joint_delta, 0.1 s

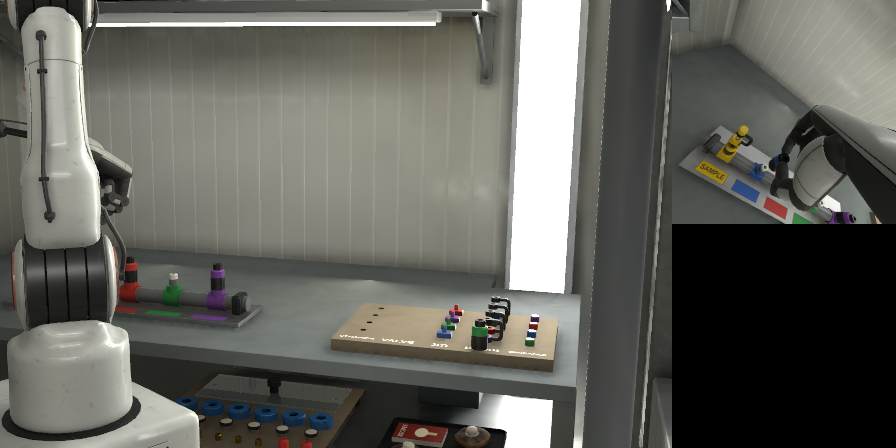R joints -64 4 113 -47 44 47, 359 485 138, 0 -2 -100, 87 49 0, 7, tips 24 46 154, 26 85 157, 9 64 89, -15 61 80, -31 60 72. Torso joints 459. Base. Camera -445 -993 472, 69 70 -19, 71 -70 1

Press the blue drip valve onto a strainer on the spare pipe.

R498509507494479526493t501509496i501491496m500500500r500500500l501500500 B500500500
